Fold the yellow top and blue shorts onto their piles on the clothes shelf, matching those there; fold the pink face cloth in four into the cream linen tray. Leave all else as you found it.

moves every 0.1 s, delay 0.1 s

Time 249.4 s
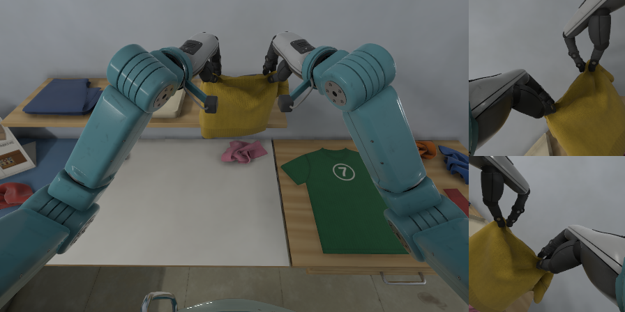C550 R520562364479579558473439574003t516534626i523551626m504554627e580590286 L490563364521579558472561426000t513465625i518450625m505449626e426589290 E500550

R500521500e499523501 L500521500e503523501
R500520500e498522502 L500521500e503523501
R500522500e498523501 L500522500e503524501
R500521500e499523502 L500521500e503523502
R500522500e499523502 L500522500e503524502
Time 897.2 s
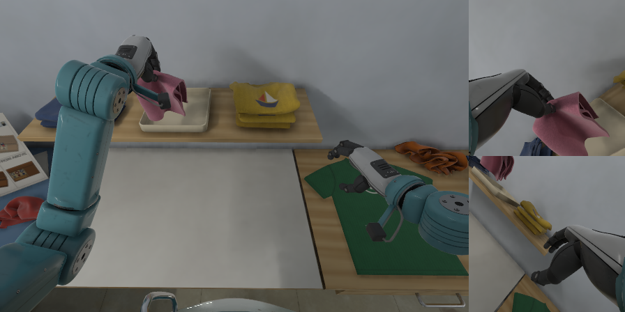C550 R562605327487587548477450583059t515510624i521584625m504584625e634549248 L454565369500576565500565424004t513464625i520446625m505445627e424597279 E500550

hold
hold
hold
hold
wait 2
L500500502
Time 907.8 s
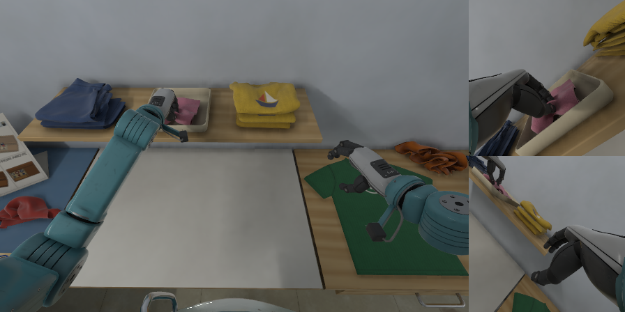C550 R562605327487587548477450583059t515510624i521584625m504584625e634549248 L455604381501584555498555416003t513465625i520447625m505446626e421600273 E500550

L500502503497500500500
L500502504497500500500
L500502504497500500500
L500502503
L500501502498500501500
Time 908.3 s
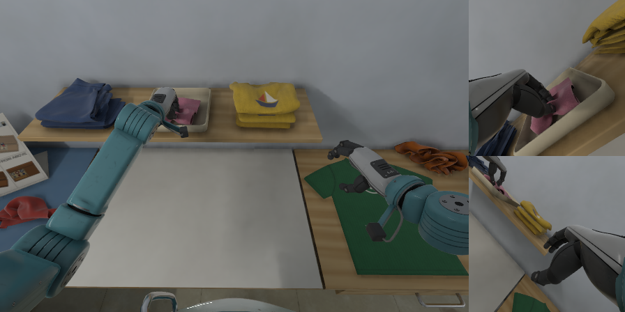C550 R562605327487587548477450583059t515510624i521584625m504584625e634549248 L455605382501587550498550413003t513465625i520447625m505446626e421599276 E500550

L500501502498500500500
L500501502498500500500
hold
hold
L500500501499500500500i500516493
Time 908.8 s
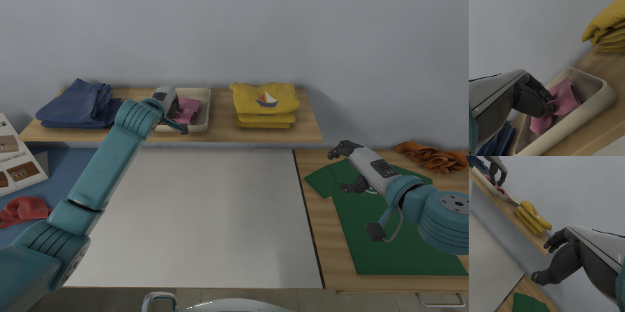C550 R562605327487587548477450583059t515510624i521584625m504584625e634549249 L455605383501588547498547412003t513465625i520447625m505446626e422598278 E500550

L500499501498500500500t504480492i500508496m500504496
L500499500497500500500t502499498i499492500m499492499
L500499500497500500500t500512499i499482500m499487499
L500498500497499500500t501515500i499482501m499484500
L499497500t501516500i499486500m500488500
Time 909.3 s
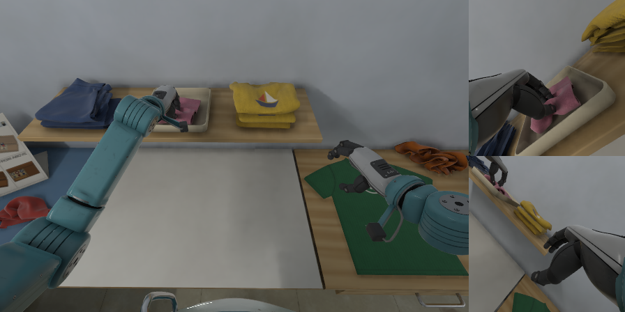C550 R562605327487587548477450583059t515510624i521584625m504584625e634549248 L455605383501590544498544410013t514467624i522439625m504438625e422597279 E500550

L500497500498500500500t500507500i499495500m500494500
L500497500498500500500t500501500
L500497500498500500500i500501500
L500496500498500500500
L500496500498500500500
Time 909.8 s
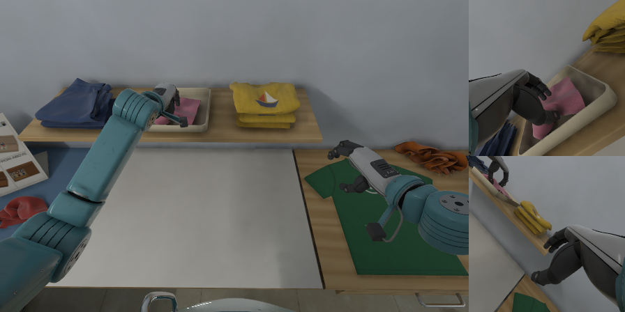C550 R562605327487587548477450583059t515510624i521584625m504584625e634549248 L455603382500591540498540409038t515480624i521427625m504427625e422595281 E500550

L500497499
L500497499498500500500
L500497500
hold
hold
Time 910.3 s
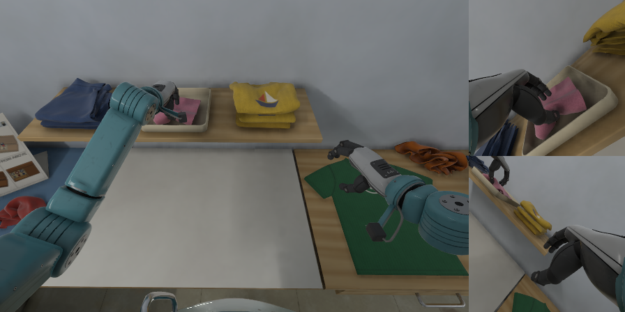C550 R562605327487587548477450583059t515510624i521584625m504584625e634549248 L455602382500593538498538407037t515479624i521427625m504427625e422594282 E500550

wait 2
L500496499
L499493498
L498489498501500500500
L498486497502500500500
L498484496502501499500
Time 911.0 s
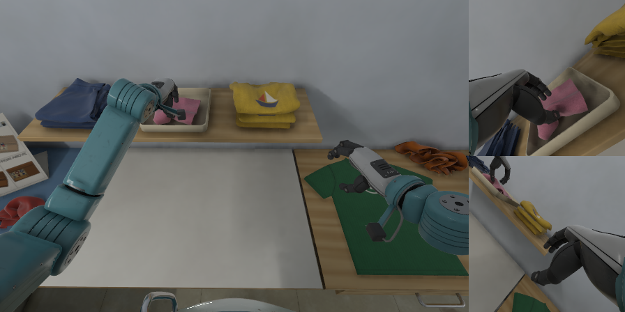C550 R562605327487587548477450583059t515510624i521584625m504584625e634549248 L455599382500593538498538408037t515479624i521427625m504427625e422593283 E500550

L497483495502501499500
L496483494503501500500
L494484494504501500500
L492485493504501500500
L490485492503502500500
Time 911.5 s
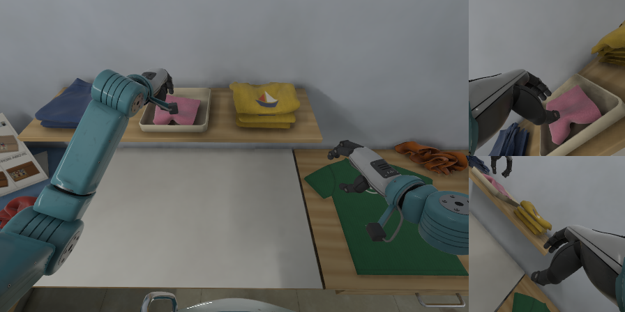C550 R562605327487587548477450583059t515510624i521584625m504584625e634549248 L453590379502590543497543410037t515479624i521427625m504427625e419593282 E500550

L489486491503502500500
L487487490504502500500
L486487489504502500500
L485488489503502500500
L486490490503502499500
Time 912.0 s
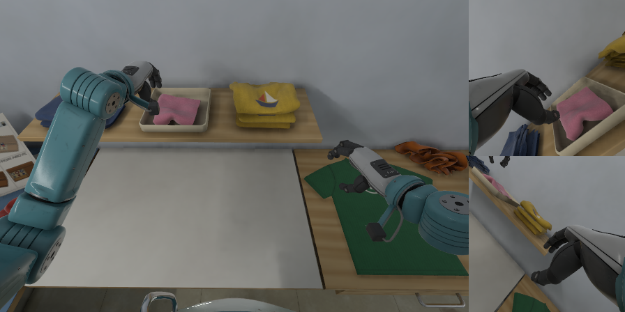C550 R562605327487587548477450583059t515510624i521584625m504584625e634549248 L447583374503587549494549413037t515479624i521427625m504427625e412593278 E500550

L487493491
L489494493502501500500
L492496494
L496498497501500500500
hold
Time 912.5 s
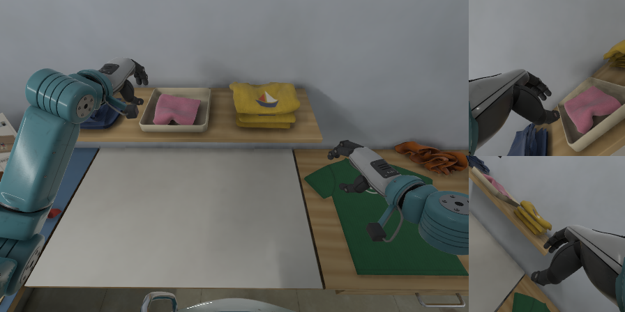C550 R562605327487587548477450583059t515510624i521584625m504584625e634549248 L441579370505585552492553415037t515479624i521427625m504427625e406593274 E500550

L500500500
hold
hold
L501500502499500500500t500506500i500494500m500494500
L503501504497500500500t500508500i500492500m500492500
L505502507496500500500i500494500m500494500
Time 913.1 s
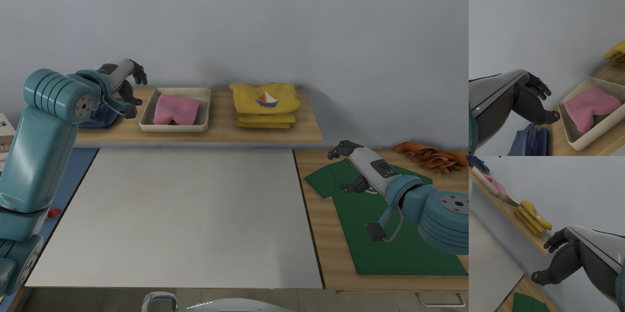C550 R563605327487587548477450583059t515510624i521584625m504584625e634549248 L441578370505585552493552415043t515482624i521424625m504424625e406593274 E500550

L506503508495500501500t500503500
L507503510493500501500
L508505512492500501500
L509507513492499501500
L509508512492499501500
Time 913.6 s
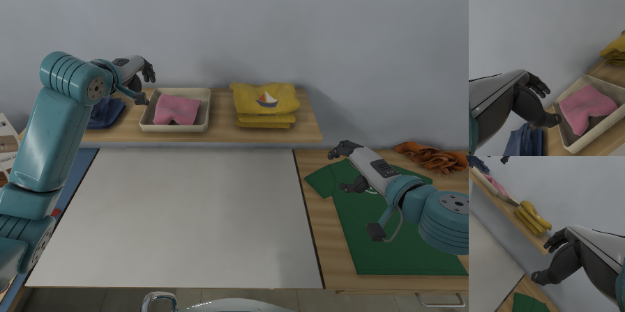C550 R562605327487587548477450583059t515510624i521584625m504584625e634549248 L444580375504590543492543410052t515487624i521420625m504420625e410589281 E500550

L509508512492500500500
L508509513492500500500
L507510513492499501500
L508510513492499501500
L508510513492500501500
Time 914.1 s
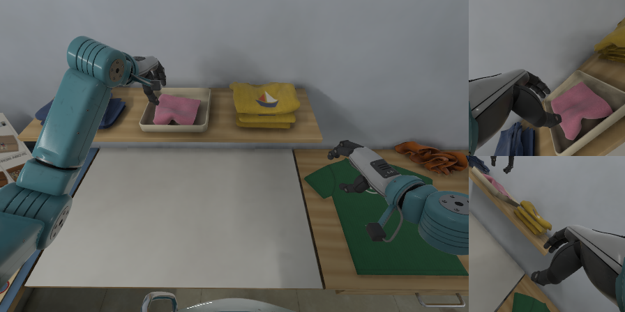C550 R562605327487587548477450583059t515510624i521584625m504584625e634549248 L448586381502596527493527404052t515487624i521420625m504420625e416584289 E500550

L508512512493500501500
L506514512493500500500
L506515512494500500500
L506514511495500500500
L505513509496500500500
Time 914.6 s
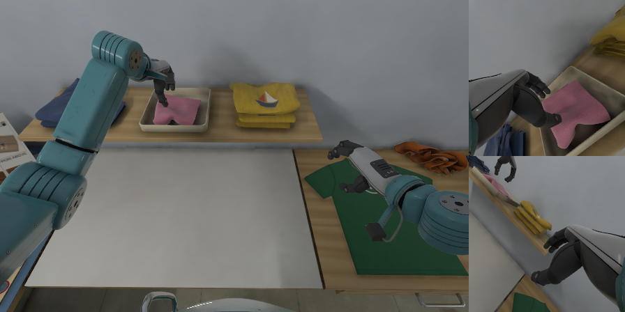C550 R562605327487587548477450583059t515510624i521584625m504584625e634549248 L452593387501599514493515401052t515487624i521420625m504420625e423579295 E500550

L504510507497500500500
L503508505
hold
L500501501500500500500
hold
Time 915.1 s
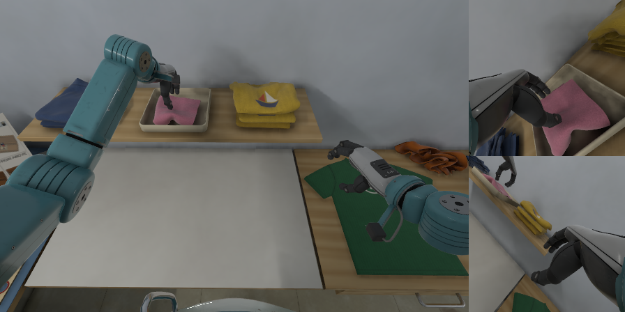C550 R562605327487587548477450583059t515510624i521584625m504584625e634549248 L454597390501599511493511401052t515487624i521420625m504420625e426577297 E500550

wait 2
L500502500
L500504500
L500506499
L500506499
L500506500
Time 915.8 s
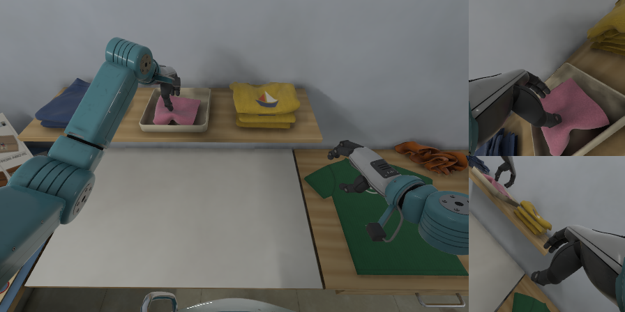C550 R562605327487587548477450583059t515510624i521584625m504584625e634549248 L454599390501599511493511401052t515487624i521420625m504420625e426577297 E500550

L500506500
L500506500
L500505500
L500505500
L501506500
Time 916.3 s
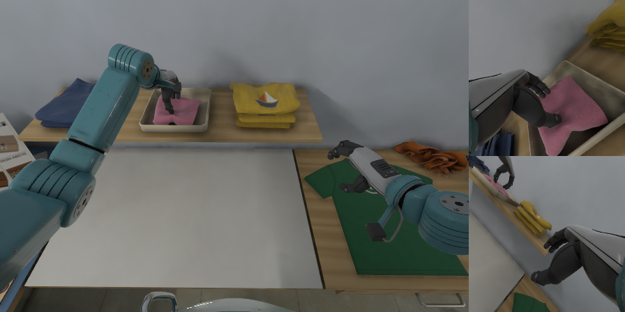C550 R562605327487587548477450583059t515510624i521584625m504584625e634549248 L454602390501599511493511401052t515487624i521420625m504420625e426579296 E500550

L500506500
L500505500
L500505500
L500506500
L500506500
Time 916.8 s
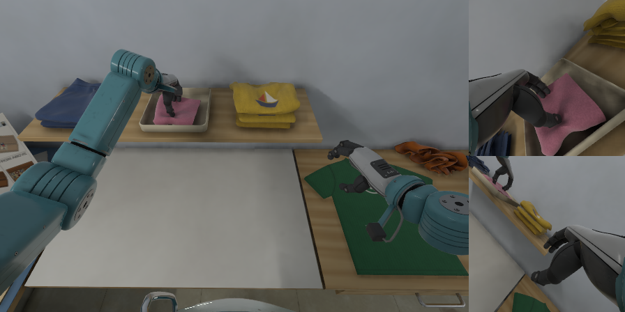C550 R562605327487587548477450583059t515510624i521584625m504584625e634549248 L454604390501599511493511401052t515487624i521420625m504420625e426580296 E500550

L500506500
L500507499
L501507499
L500500500
Lt501501500
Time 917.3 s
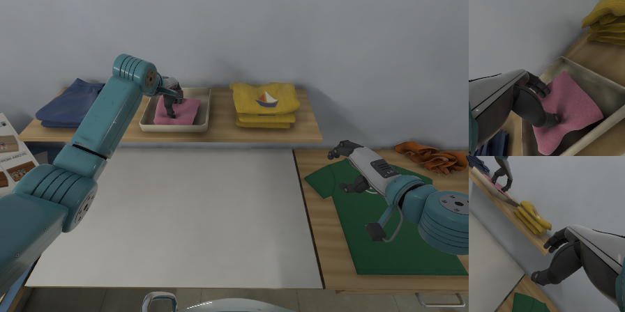C550 R562605327487587548477450583059t515510624i521584625m504584625e634549249 L454606390501599511493511401051t514486624i521420625m504420625e427581295 E500550

hold
Lt501501500
hold
L500501500
Lm501500500
L500502500498500501500
L500503500497500501500
L500503501496500500500t501502501
